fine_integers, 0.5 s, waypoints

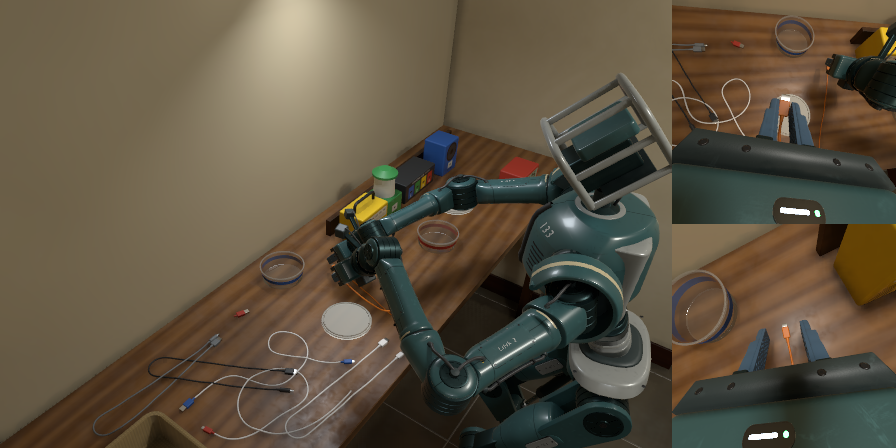R 649 -42 53, 58 -31 -75, -47 -88 0, 44. L 544 200 207, 58 -33 -75, -49 -87 1, 15. Base. Camera 160 1156 1087, 31 -75 -58, -92 -38 0
64932,-4153,5301,27098,-6693,10106,4386,54374,20039,20739,26821,-7026,10170,1488,0,0,0

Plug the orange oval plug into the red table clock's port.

65432,-4301,1471,27143,-6603,10104,4386,54374,20014,20768,26817,-7027,10172,62,1,-19,-1
